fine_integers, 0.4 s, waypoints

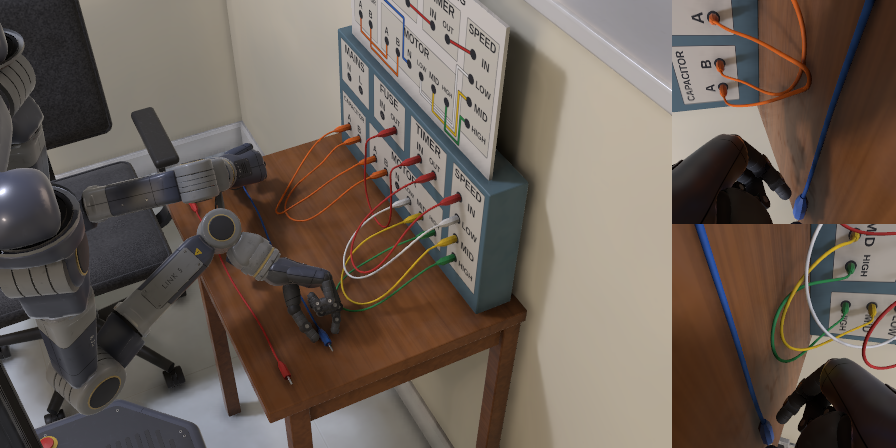R 455 -209 22, 0 -76 -65, 100 0 0, 11, tips 15 29 125, 16 65 125, 6 44 74, -10 40 66, -21 39 59. L 461 226 22, 0 77 -64, -100 0 0, 11, tips 15 -28 124, 15 -66 125, 6 -43 74, -10 -41 66, -21 -39 59. Base. Camera 137 -1064 1120, 27 67 -69, 91 -41 -3
45462,-20880,2190,16993,17097,-7923,1094,1485,2853,12478,1550,6522,12546,623,4372,7400,-980,3991,6555,-2113,3896,5936,46050,22633,2168,-16986,17035,7956,1132,1462,-2817,12414,1518,-6561,12547,598,-4338,7400,-977,-4068,6626,-2102,-3907,5944,0,0,0

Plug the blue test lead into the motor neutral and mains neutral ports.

45431,-20820,1008,16924,17138,-7909,1087,1471,2854,12480,1541,6540,12472,614,4380,7418,-986,3993,6515,-2080,3897,5935,46026,22616,971,-16989,17026,7944,1168,1433,-2758,12382,1499,-6525,12542,585,-4350,7423,-980,-4071,6634,-2077,-3903,5941,19,4,-2
